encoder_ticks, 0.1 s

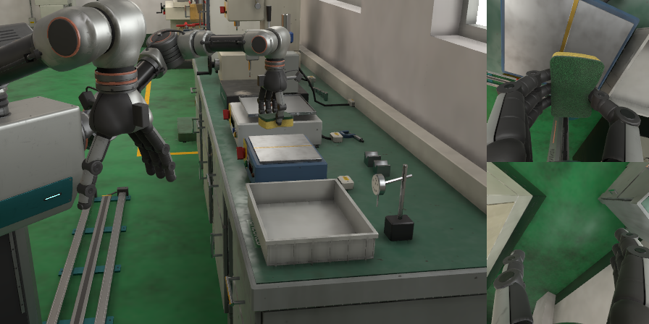R joints 128 1 -139 23 -34 110 105, 659 -123 363, 0 0 -100, 0 100 0, 126, tips 0 -75 145, 23 74 147, 0 74 147, -23 74 147. L joints 29 119 -26 93 116 -94 141, 320 738 217, 0 0 -100, 87 -50 0, 46, tips 0 36 145, 23 -28 147, 0 -28 147, -23 -28 147. Torso joints 532. Base. Camera 1303 -636 696, -59 73 -35, 78 63 0
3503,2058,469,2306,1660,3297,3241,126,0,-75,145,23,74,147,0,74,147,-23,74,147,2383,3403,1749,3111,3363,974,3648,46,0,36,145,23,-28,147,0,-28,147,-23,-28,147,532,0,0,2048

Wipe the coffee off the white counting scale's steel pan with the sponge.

3503,2058,469,2306,1660,3297,3241,126,0,-75,145,23,74,147,0,74,147,-23,74,147,2382,3404,1748,3110,3361,973,3646,31,0,30,144,23,-24,146,0,-24,146,-23,-25,146,532,0,0,2048
